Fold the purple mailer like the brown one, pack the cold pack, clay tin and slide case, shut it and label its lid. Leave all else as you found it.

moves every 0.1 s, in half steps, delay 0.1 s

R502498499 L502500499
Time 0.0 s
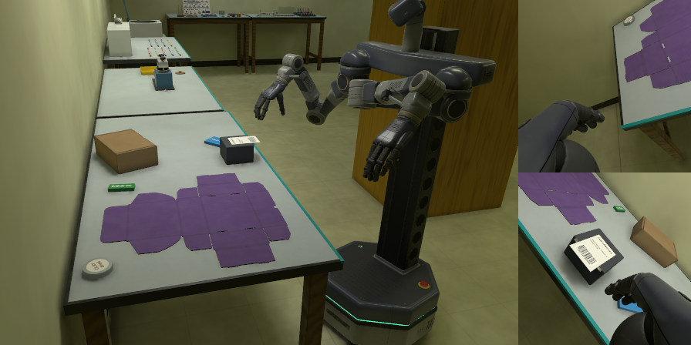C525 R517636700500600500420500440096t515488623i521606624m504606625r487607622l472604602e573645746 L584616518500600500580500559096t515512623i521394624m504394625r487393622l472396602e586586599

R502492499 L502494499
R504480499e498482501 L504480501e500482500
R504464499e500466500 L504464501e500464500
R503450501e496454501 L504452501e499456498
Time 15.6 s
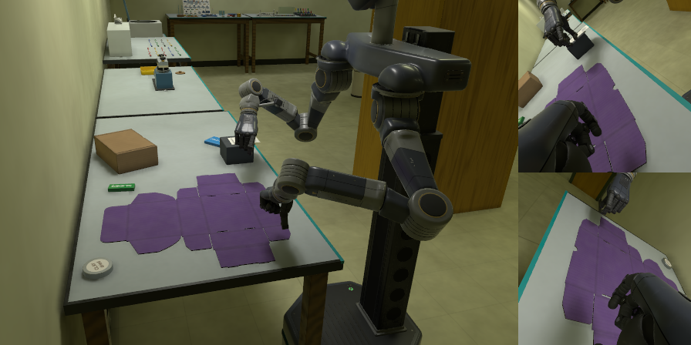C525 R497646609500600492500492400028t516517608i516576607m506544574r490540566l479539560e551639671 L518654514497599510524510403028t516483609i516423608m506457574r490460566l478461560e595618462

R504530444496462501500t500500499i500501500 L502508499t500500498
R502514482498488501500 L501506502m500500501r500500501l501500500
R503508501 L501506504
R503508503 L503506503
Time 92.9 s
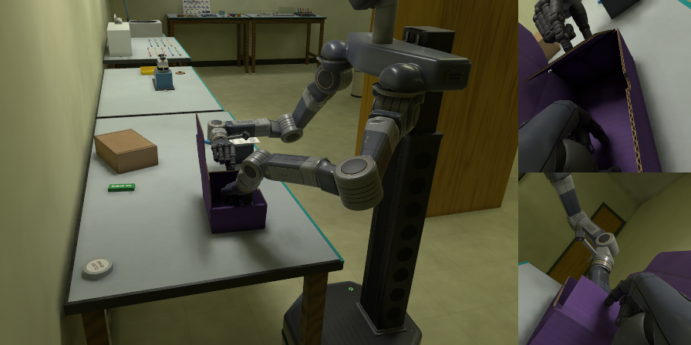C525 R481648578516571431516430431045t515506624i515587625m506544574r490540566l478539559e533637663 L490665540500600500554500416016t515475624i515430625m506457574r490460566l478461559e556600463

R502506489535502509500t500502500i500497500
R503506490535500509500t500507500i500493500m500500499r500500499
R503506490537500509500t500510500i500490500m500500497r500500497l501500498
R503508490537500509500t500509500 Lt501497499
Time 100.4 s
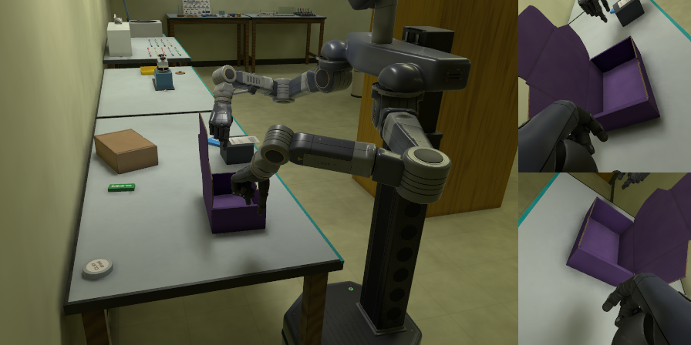C525 R474637621500600507495507400033t515514624i515580626m506544574r490540566l479539560e530607688 L501635497500600501554501416024t515480624i515425625m506457574r490460566l478461559e586590452

R480498608498520501500t500495500i500505500 L504500488
R481498610498520501500t500495500i500505500
R481500610498520501500t500494500i500505500e531494517
R482500608498520501500t500494500i500505500e524488515
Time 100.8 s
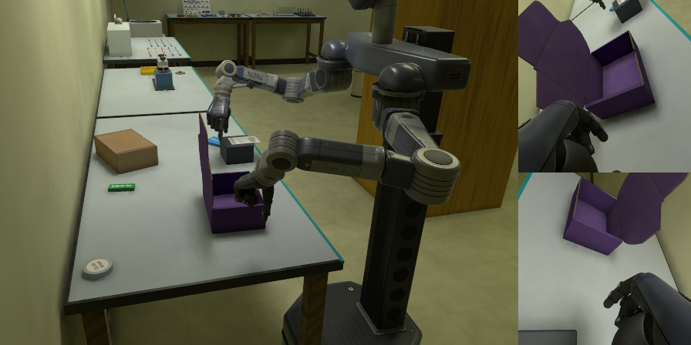C525 R470637645501600504479504402042t515508624i515586626m506544574r490540566l479539560e540607693 L502635491500600501554501416024t515480624i515425625m506457574r490460566l478461559e589590452

R482496608498522501500t500494500i500506500e519486512
R482498608499522503500t500495500i500505500e512486511
R482498608499520503500t500494500i500506500e505484509
R482498608498520501500e498482505
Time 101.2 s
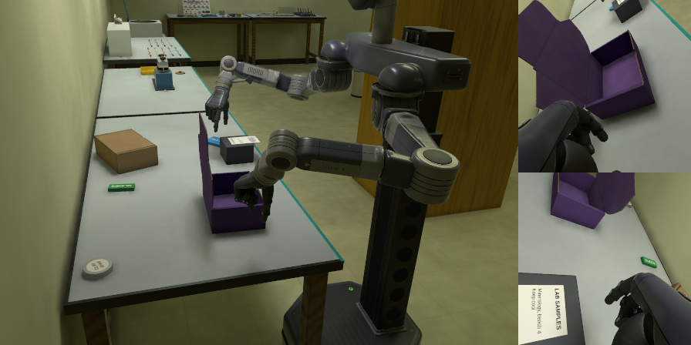C525 R466637668501600502463502407052t515501624i515593626m506544574r490540566l479539560e545605696 L502635491500600501554500416024t515480624i515425625m506457574r490460566l478461559e589590452

R482498608500522500500t500494500i500506500e491478503
R481498606501522502500e484474503
R484510590499516503500e481480500
R493538547501508502500
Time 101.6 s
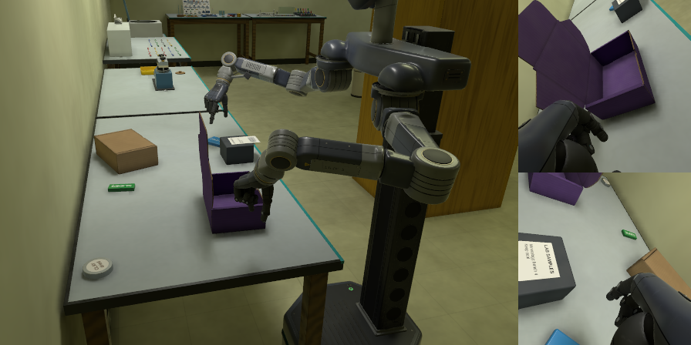C525 R461637692500600500449500414063t515494624i515600625m506544574r490540566l479539560e543600697 L502635491500600501554500416024t515480624i515425625m506457574r490460566l478461559e589590452

R499564511 L502498499
R501574497
R501562497
R501532497500500500500
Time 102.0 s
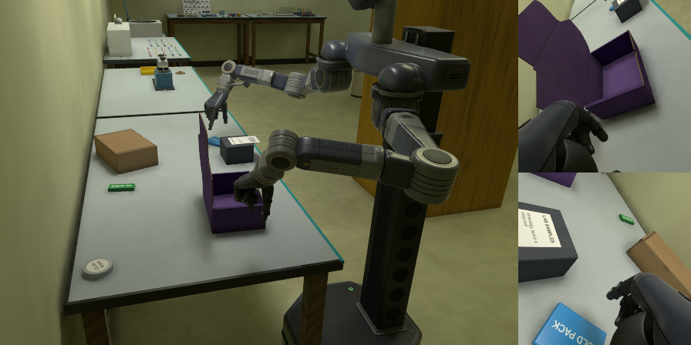C525 R460649699500600500446500416064t515493624i515601625m506544574r490540566l479539560e542604695 L502635491500600501554500416024t515480624i515425625m506457574r490460566l478461559e589590452

hold
hold
hold
hold
hold
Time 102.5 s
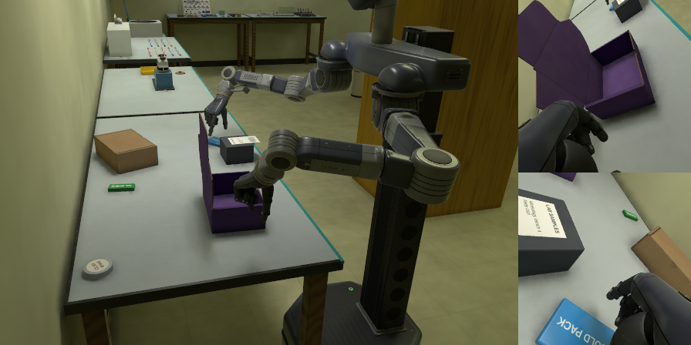C525 R460653698500600500446500416064t515493624i515601625m506544574r490540566l479539560e542606694 L502635491500600501554500416024t515480624i515425625m506457574r490460566l478461559e589590452

R504496501
hold
hold
hold
R499518498
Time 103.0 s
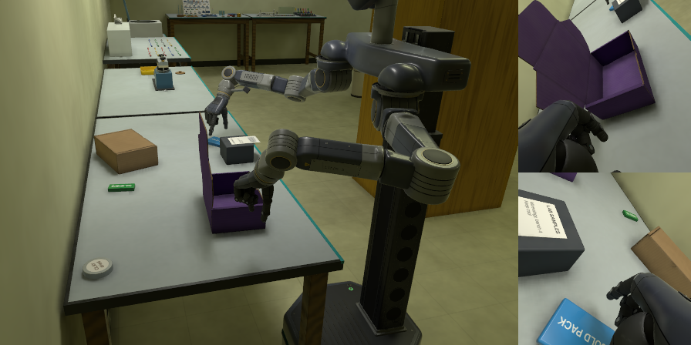C525 R461653699500600500446500416064t515493624i515601625m506544574r490540566l479539560e542606694 L502635491500600501554500416024t515480624i515425625m506457574r490460566l478461559e589590452

R499538498t500501500i500499500
R501544497t500505501i500495501m500500499r500500499l500500499
R499540498t500502500i500498500m500500501r500500501l500501500e496508495
R502534499t500504501i500496501m499500500r500499500l500500499
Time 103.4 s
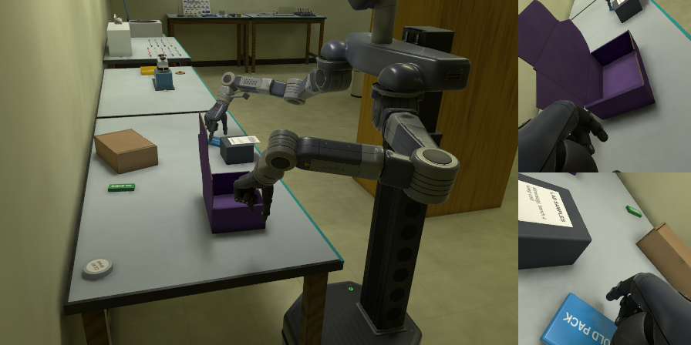C525 R460660698500600500446500416060t515496625i515598626m506544574r490540565l479539559e541609693 L502635491500600501554500416024t515480624i515425625m506457574r490460566l478461559e589590452

R502526499t500498500i500501500m500500501r500500501l500500501
R502514499t500499499
Ri500502499
R502498499
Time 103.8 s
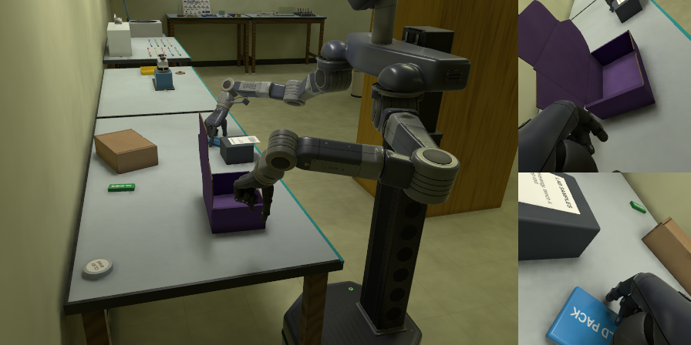C525 R460665698500600500446500416060t515496625i515598626m506544575r490540566l479539560e541610692 L502635491500600501554500416024t515480624i515425625m506457574r490460566l478461559e589590452

Rt500502500i500498500
Rt500511500i500489500
Rt500513500i500488500
Rt500512500i500490500
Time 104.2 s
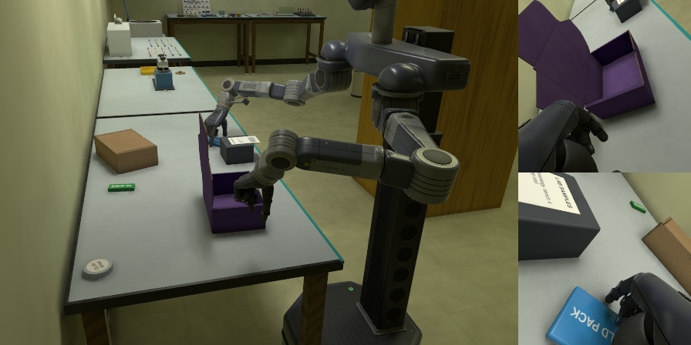C525 R460665698500600500446500416051t515502624i515591626m506544575r490540566l479539560e541610692 L502635491500600501554500416024t515480624i515425625m506457574r490460566l478461559e589590452

Rt500499500
Rt500504500m500500499r500500499l500500499
Rt501511500i501490500m500500497r500500497l501500497
Rt501516500i501488500
R502494499i501487500m500500497r500500497l501501497
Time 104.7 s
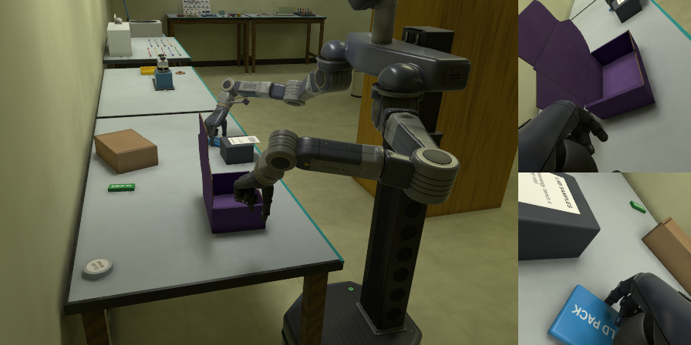C525 R460665698500600500446500416044t515506624i515587626m506544573r490540565l479539558e541610692 L502635491500600501554500416024t515480624i515425625m506457574r490460566l478461559e589590452

R502476499t500516499i501485499m500500497r500500497l501500497
R502452499t500515499m500500497r500500497
R502426499m500500497r500500497l500500498
R502410499m500500497r500500497l500500498
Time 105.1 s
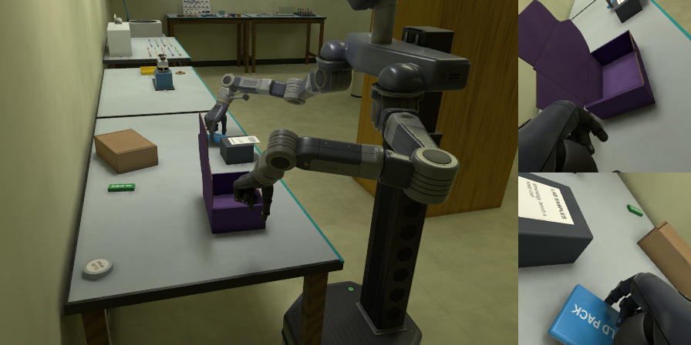C525 R460658698500600500446500416043t515507624i515587626m506544569r490540561l479539555e541609693 L502635491500600501554500416024t515480624i515425625m506457574r490460566l478461559e589590452

R502404499e501458515
R504410499m500500497r500501497l500501498e499454515
R504444499e496474508
Rm500500497e496494501
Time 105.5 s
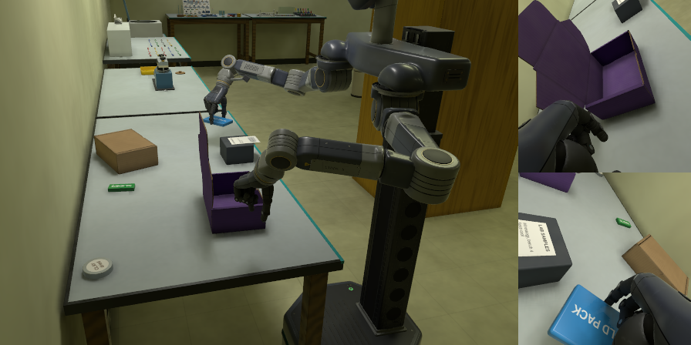C525 R460639698500600500446500416043t515507624i515586625m507544566r490541558l479540552e542600696 L502635491500600501554500416024t515480624i515425625m506457574r490460566l478461559e589590452

R502498499
Rm500501498r499501499l500501499
R504498492
R512496454500492500500
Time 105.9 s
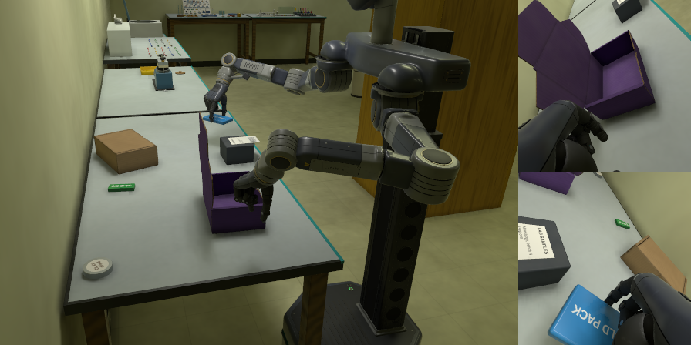C525 R460639698500600500446500416044t515507624i515586625m507544563r490541557l478541551e542599697 L502635491500600501554500416024t515480624i515425625m506457574r490460566l478461559e589590452

R519496413500486500500t501515499r500502499
R523496395500484500500e520526497
R524496392500482500500e516520497
R527496393500482500500e506520494
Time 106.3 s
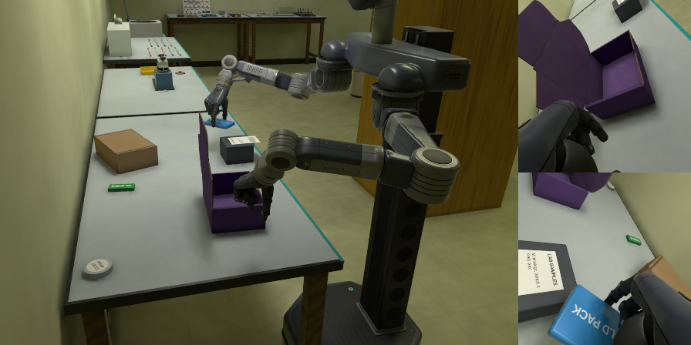C525 R463638680500600500454500411044t515507624i515586625m506545563r490543556l478542551e545604696 L502635491500600501554500416024t515480624i515425625m506457574r490460566l478461559e589590452

R528496395498482501500e501520491
R528498395498482501500e495518491
R528496395500482500500e489514491
R529496395500480500500e482512489
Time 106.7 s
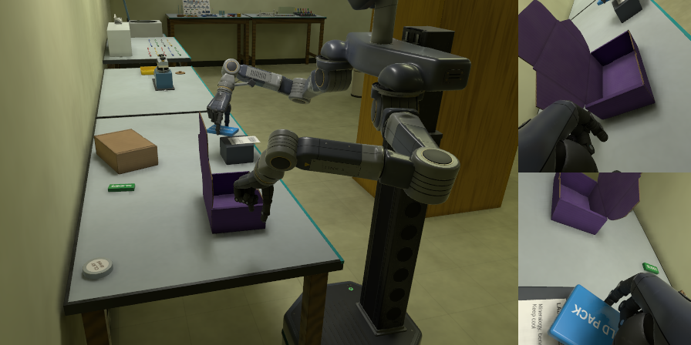C525 R469638657500600500467500406044t515507624i515586625m506545563r490543556l478542551e547608695 L502635491500600501554500416024t515480624i515425625m506457574r490460566l478461559e589590452

R528496395498480501500e476510487
R528496395497482499500e471508484
R528496395499482498500e464506481
R526496396500482500500e457504479
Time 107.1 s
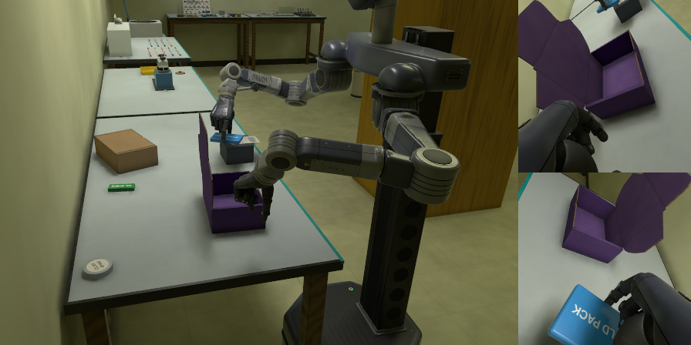C525 R474637633500600500481500402044t515507624i515586625m506545563r490543556l478542551e542610692 L502635491500600501554500416024t515480624i515425625m506457574r490460566l478461559e589590452

R526496396498482501500e451502475
R523496395498484501500e447500469
R521496395498484501500e441496463
R519498394500484500500e437494458
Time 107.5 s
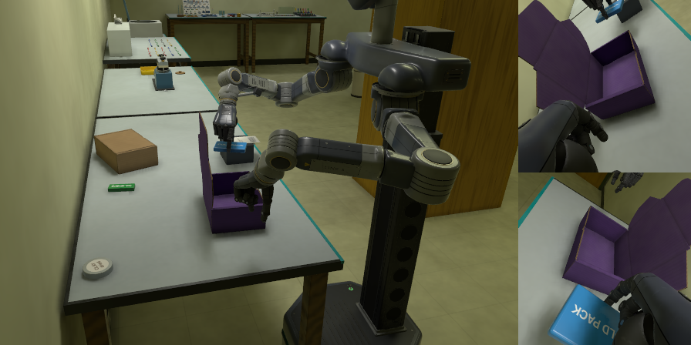C525 R479637610500600500494500400044t515507624i515586625m506545563r490543556l478542551e531611687 L502635491500600501554500416024t515480624i515425625m506457574r490460566l478461559e589590452

R519498394500484500500e433490451
R517496395498486501500
R515496396498486501500
R512496394498486501500
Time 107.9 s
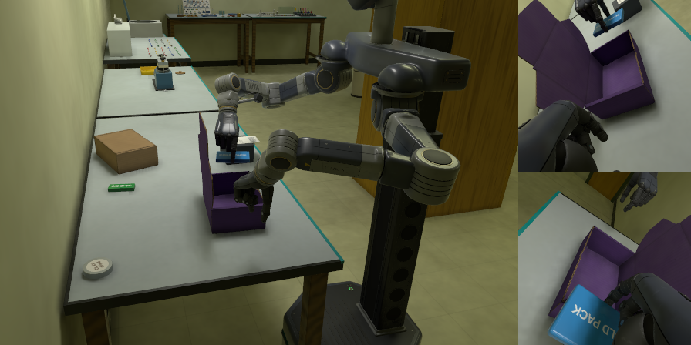C525 R482637586500600500506500400044t515507624i515586625m506545563r490543556l478542551e517609677 L502635491500600501554500416024t515480624i515425625m506457574r490460566l478461559e589590452

R510496395498488501500e440482423
R510496395500488500500e445478420
R508496394499488503500e450482411
R506496394499488503500e459486406
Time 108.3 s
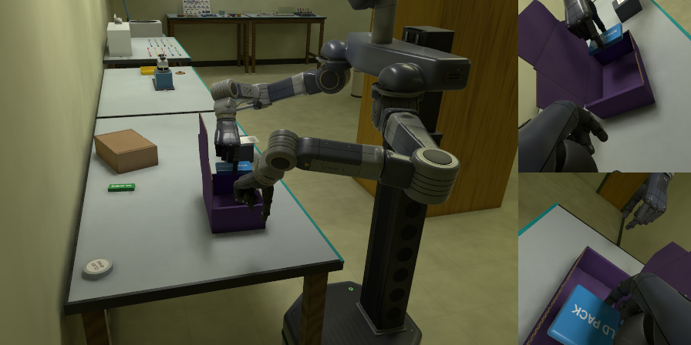C525 R483636563500600501516501401044t515507624i515586625m506545563r490543556l478542551e503605660 L502635491500600501554500416024t515480624i515425625m506457574r490460566l478461559e589590452

R507502403498488501500e469488411
R505530441e490506446
R502562482e507530485
R501578504e516540503
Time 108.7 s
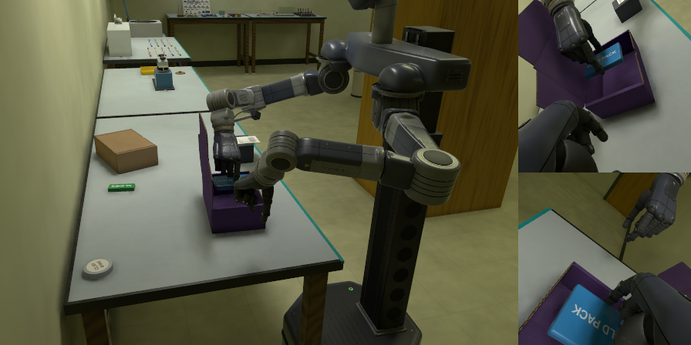C525 R484641545500600500523500403044t515507624i515586625m506545563r490543556l478542551e497604643 L502635490500600501554501416024t515480624i515425625m506457574r490460566l478461559e589590452

R500576506
R499568504
R501562504
R501548502
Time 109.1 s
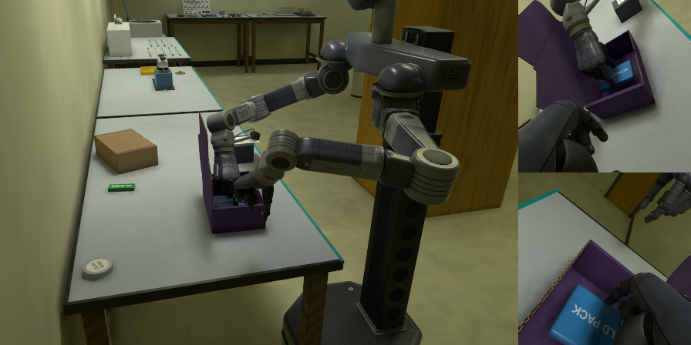C525 R484657546500600500522500403044t515507624i515586625m506545563r490543556l478542551e500612643 L502635491500600501554500416024t515480624i515425625m506457574r490460566l478461559e589590452

R503536501t501512500i500489500
R503518503t500504500i500496500
R503504503t500499500i500501500
Rt500498500i501502500
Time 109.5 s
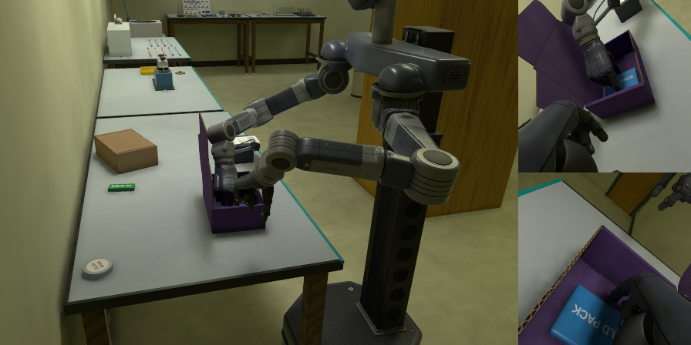C525 R484664546500600500522500403045t515506624i515587625m506545563r490543556l478542551e503617643 L502635491500600501554500416024t515480624i515425625m506457574r490460566l478461559e589590452

Rt500497500i500503500
R501498502t500496500i500504500
Rt500489500i500511500m500499505r500498504l500500503
Rt500485498i500515498m500498507l500499503
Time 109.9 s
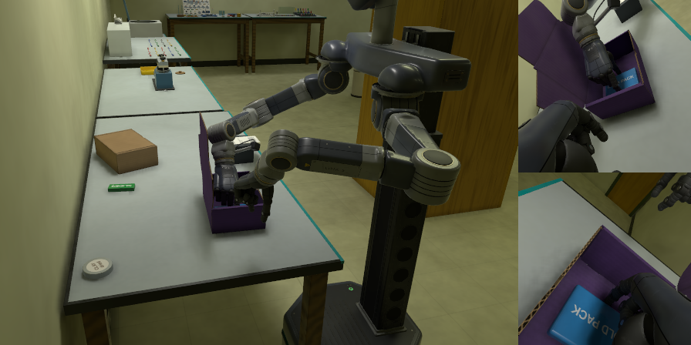C525 R484664546500600500522500403051t515502624i515592626m506545563r490543556l478542551e503617643 L502635491500600501554501416024t515480624i515425625m506457574r490460566l478461559e589590452

Rt500488498m500498508r500498507l501498506
Rm500500506r500500504
Rm500501504r500500504l500500503
Rt500499500m500501503r500500502l500500502
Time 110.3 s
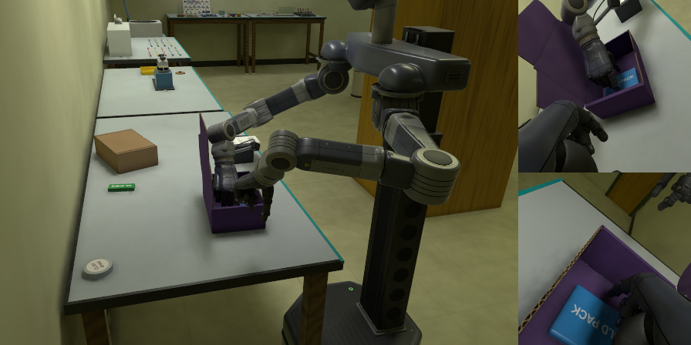C525 R484664546500600500522500403071t515488623i515605624m506543572r490541563l479540557e503617643 L502635491500600501554501416024t515480624i515425625m506457574r490460566l478461559e589590452

Rr500500502
hold
Rr500499501l500500501
Rr500499501
hold
hold
Rl501499500
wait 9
R501498504
hold
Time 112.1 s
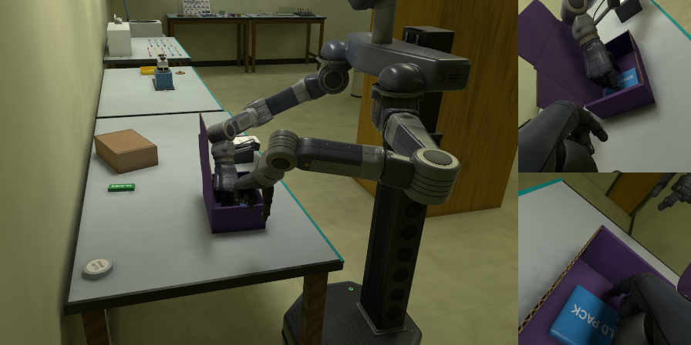C525 R484664546500600500522500403072t515488623i515605623m506544574r490540566l479539559e503617643 L502635491500600501554500416024t515480624i515425625m506457574r490460566l478461559e589590452

hold
hold
R501500502
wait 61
R503472501e490482501 L495500453500472500500t500504500i500497500
R503444503e484468501 L488500405500444500500i500496500
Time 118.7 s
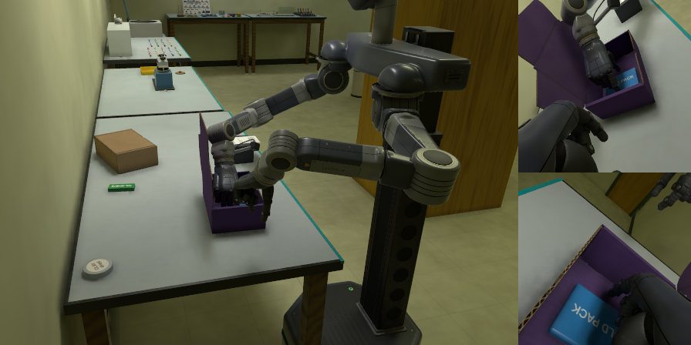C525 R484664546500600500522500403072t515488623i515605623m506544574r490540566l479539559e503617643 L502635491500600501554500416024t515480624i515425625m506457574r490460566l478461559e589590452

R503424501e481464500 L488502386500434500500t500507500i500493500
R503414501e480460498 L487502388500434500500t500504500i500497500
R501406502 L488502390498434501500t500507500i500493500
R499406509 L486500391497434499500t500503500i500497500e508484499
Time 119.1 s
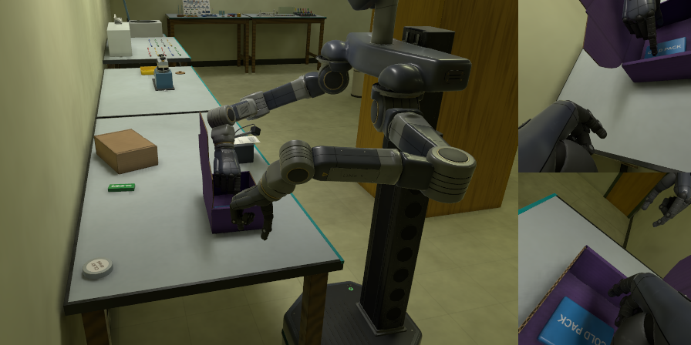C525 R484649546499600500522500403072t515488623i515605623m506544574r490540566l479539559e499609644 L499636468500600502586501448033t515486624i515420625m506457574r490460566l478461560e597588452

R497440546 L486500391497436499500t500508500i500492500e499480498
R491476584 L486500391498436501500t500503500i500498500e495474498
R488496601 L486500393498434501500t500509500i500492500e482474496
R489498603 L486500391498434501500t500504500i500497500e471474495
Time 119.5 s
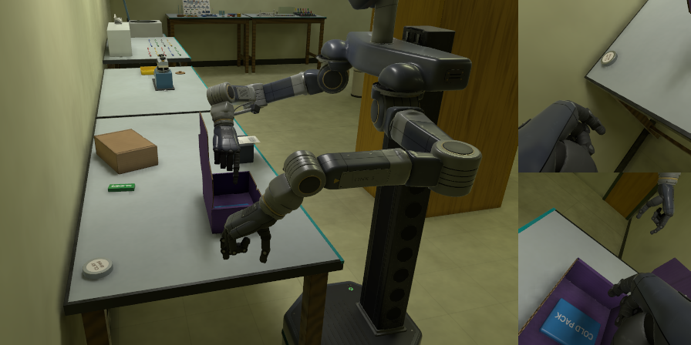C525 R483636555499600500522500402072t515488623i515605623m506544574r490540566l479539559e499604651 L495636443500600501600500495043t515493625i515413625m506457574r490460566l478461560e598584452

R489498603 L486502391498436501500t500509500i500491500e463474496
R488496601 L485502389498436501500t500504500i500496500
R488496599e539504558 L485500389497434499500t500508500i500492500
R486498600e540498554 L486498399497438499500
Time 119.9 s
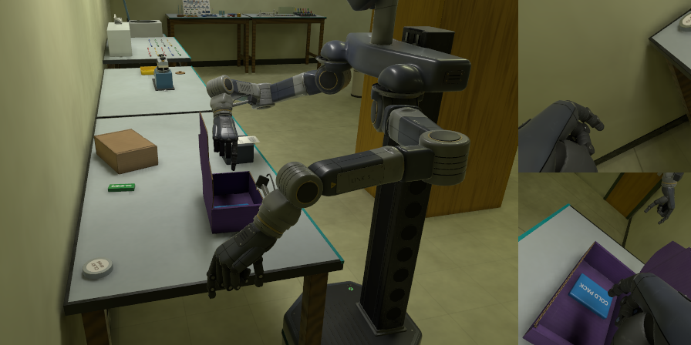C525 R480635577499600499522499403072t515488623i515605623m506544574r490540566l479539559e508607666 L492637419500600501590499543055t515501625i515405625m506457574r490460566l478461560e591579451

R486500602502500499500e540500550 L492498439498462501500i500496500
R486498602e540502543 L498498482
R484496601e536498538
R483496599e533496533
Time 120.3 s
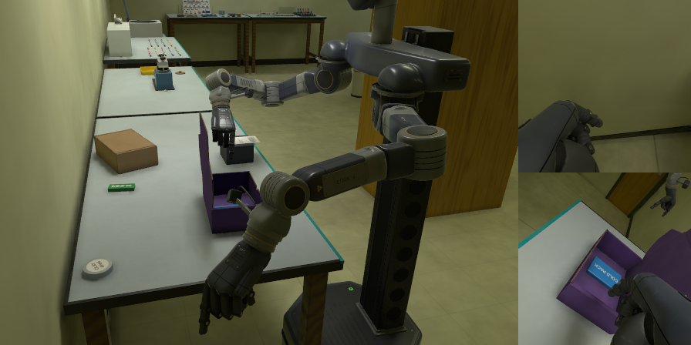C525 R477635599500600500522500403072t515488623i515605623m506544574r490540566l479539559e517608678 L489637404500600501573499568063t515506625i515399625m506457574r490460566l478461560e582577451

R481498599e531494529
R483500592e526492525
R490500558
hold
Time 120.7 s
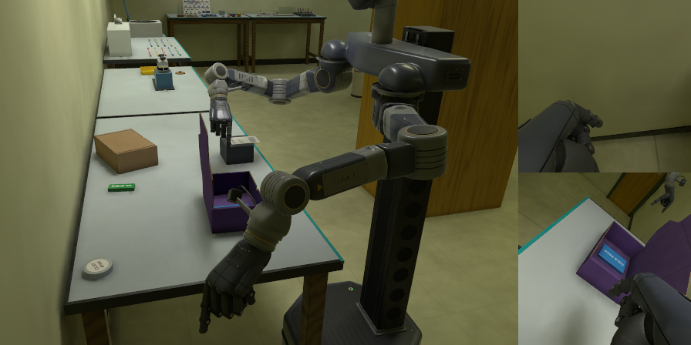C525 R474635621500600499522500403072t515488623i515605623m506544574r490540566l479539559e525607685 L490637404500600501574500568063t515506625i515400625m506457574r490460566l478461560e582577452

hold
hold
hold
hold
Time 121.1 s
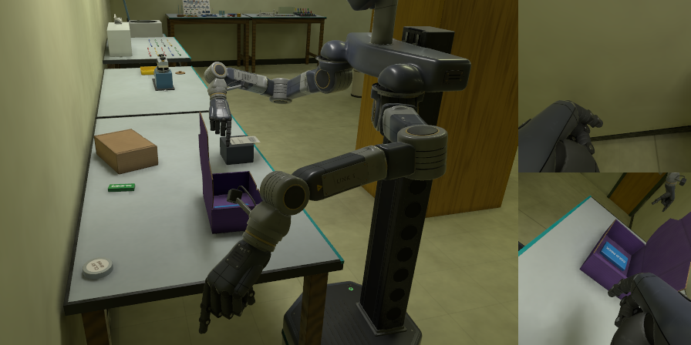C525 R473635623500600500522500403072t515488623i515605623m506544574r490540566l479539559e526607686 L489637404500600501574500568063t515506625i515400625m506457574r490460566l478461560e582577452

hold
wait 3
B501501494
B502502482
B505503468
